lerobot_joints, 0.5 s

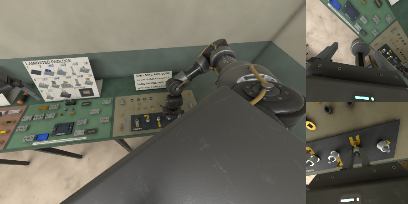R joints 67 51 -117 121 -55 -35 2, 305 -324 34, 0 0 -100, -49 -87 0, 21. L joints 124 25 -121 96 -72 29 158, 549 228 406, 0 0 -100, 0 -100 0, 110. Torso joints 916. Head -36 58. Camera 107 -41 745, 43 -31 -85, -58 -81 0
{"right_j1.pos": 66.6, "right_j2.pos": 51.1, "right_j3.pos": -117.5, "right_j4.pos": 121.3, "right_j5.pos": -55.2, "right_j6.pos": -35.1, "right_j7.pos": 1.8, "right_grip.pos": 19, "left_j1.pos": 123.8, "left_j2.pos": 24.7, "left_j3.pos": -120.8, "left_j4.pos": 96.1, "left_j5.pos": -71.6, "left_j6.pos": 28.6, "left_j7.pos": 157.7, "left_grip.pos": 100, "t1.pos": 916.1, "pan.pos": -35.7, "tilt.pos": 57.7}

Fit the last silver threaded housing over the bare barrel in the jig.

{"right_j1.pos": 66.2, "right_j2.pos": 51.0, "right_j3.pos": -117.4, "right_j4.pos": 120.8, "right_j5.pos": -54.8, "right_j6.pos": -35.1, "right_j7.pos": 1.3, "right_grip.pos": 28, "left_j1.pos": 123.8, "left_j2.pos": 24.7, "left_j3.pos": -120.8, "left_j4.pos": 96.1, "left_j5.pos": -71.6, "left_j6.pos": 28.6, "left_j7.pos": 157.7, "left_grip.pos": 100, "t1.pos": 916.1, "pan.pos": -35.6, "tilt.pos": 57.7}
